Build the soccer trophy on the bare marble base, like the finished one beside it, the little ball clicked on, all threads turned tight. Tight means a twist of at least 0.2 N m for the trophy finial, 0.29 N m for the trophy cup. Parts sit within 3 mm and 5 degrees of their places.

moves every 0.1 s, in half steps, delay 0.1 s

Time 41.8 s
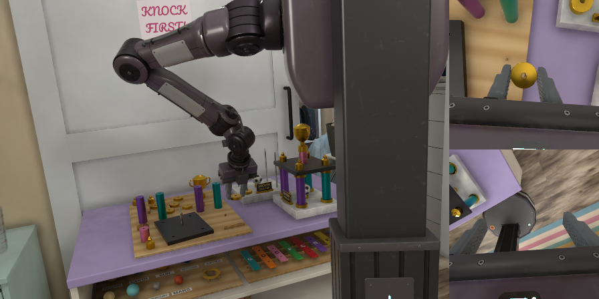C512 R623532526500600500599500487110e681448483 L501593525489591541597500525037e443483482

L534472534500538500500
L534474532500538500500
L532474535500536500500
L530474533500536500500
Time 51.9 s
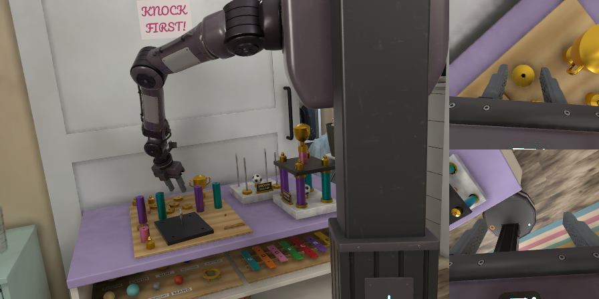C512 R623532526500600500599500487110e681448483 L445603576521590537587500451046e451490495

L503526495
L501522498
L503516497
L501508496
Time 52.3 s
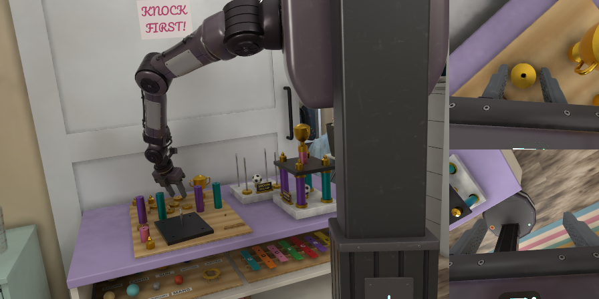C512 R622532526500600500599500487110e681448483 L445609576521590537587500451046e454494496

hold
hold
L501496498501500502483
hold
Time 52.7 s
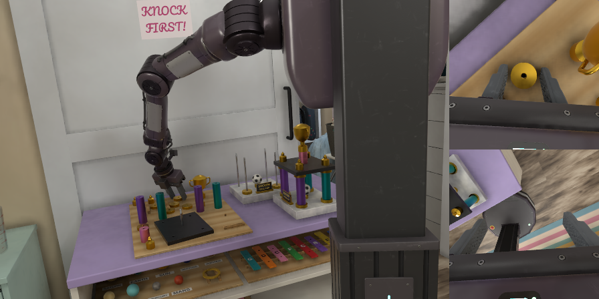C512 R623532526500600500599500487110e681448483 L445610576521590537587500451046e454494496

hold
hold
hold
hold
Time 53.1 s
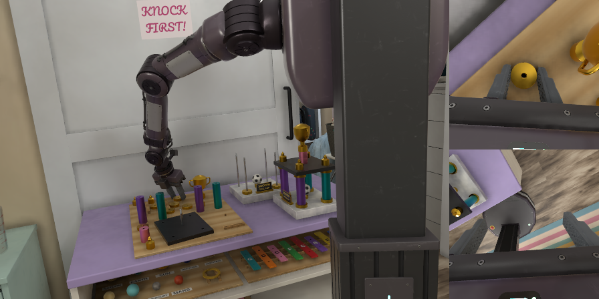C512 R623532526500600500599500487110e681448483 L445610576520591537587500451036e454494496

hold
hold
L503468497
L503438497
L501414498
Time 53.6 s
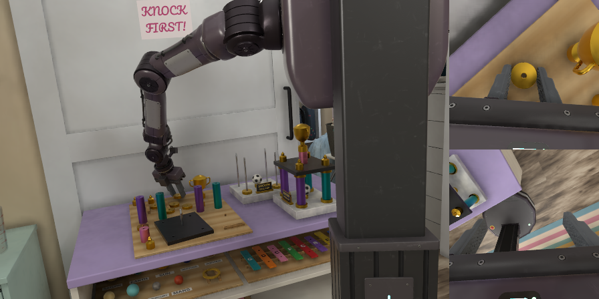C512 R622532526500600500599500487110e681448483 L445603576520591537587501451036e450489494

L506402498
L516400500499502498500
L532406504498504499500
L552416508498504501500
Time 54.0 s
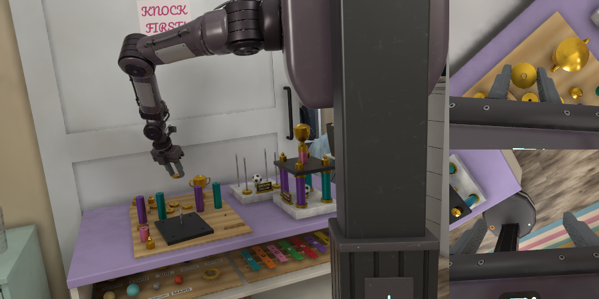C512 R622532525500600500599500487110e681448483 L448582576521591537587500450036e444479486

L570430512500504500500
L584444512500506500500
L592458512500506500500e507488517
L597470515500506500500e514488529
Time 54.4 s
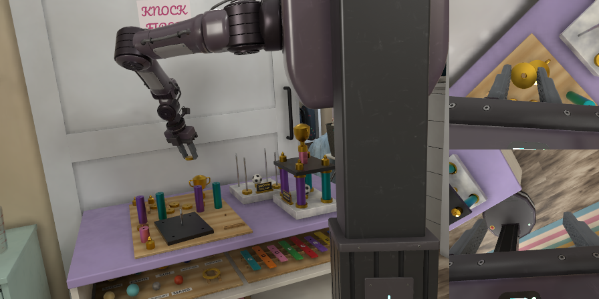C512 R623532526500600500599500487110e681448483 L466570579522591536585500447036e444476485

L600476516500506500500e518492536
L601482514499506498500e521494540
L599486514499506498500
L599488514500506500500
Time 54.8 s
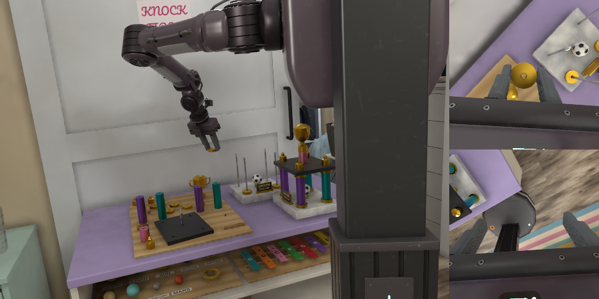C512 R623532526500600500599500487110e681448483 L488566583524591534582500443036e448474493

L602486516500506500500
L602486516500506500500
L599486514500506500500
L599486514502506499500
